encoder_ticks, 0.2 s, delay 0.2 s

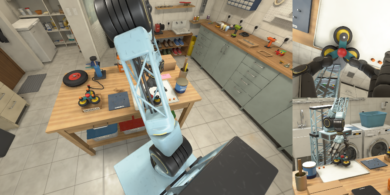R joints -8 28 -45 126 37 42 30, 503 -237 1014, 1 7 -100, -6 -100 -7, 43, tips 0 -35 159, 30 125 157, 0 31 161, -30 124 157. Torso joints 563. Camera 4 160 1711, 54 -37 -76, -56 -83 0
1958,2370,1531,3477,2467,2524,2388,43,0,-35,159,30,125,157,0,31,161,-30,124,157,563

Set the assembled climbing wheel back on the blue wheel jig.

1949,2329,1553,3456,2360,2558,2215,40,0,-33,158,30,125,157,0,31,161,-30,124,157,565
